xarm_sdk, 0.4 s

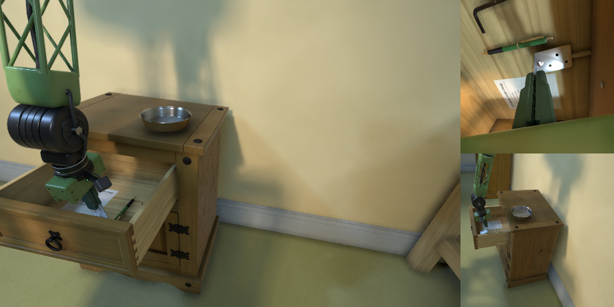R 654 30 525, 20 0 -98, -98 0 -20, 1. Base. Camera 278 -343 944, 87 10 -48, 16 -98 8
arm.set_servo_cartesian([653.9, 30.0, 525.1, -168.6, -0.1, -90.1])
arm.set_gripper_position(9)
base.move(0.0, 0.0, 0.0)

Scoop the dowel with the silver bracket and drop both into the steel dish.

arm.set_servo_cartesian([647.1, 49.4, 524.4, -169.3, 0.1, -90.1])
arm.set_gripper_position(0)
base.move(0.0, -0.2, 0.0)
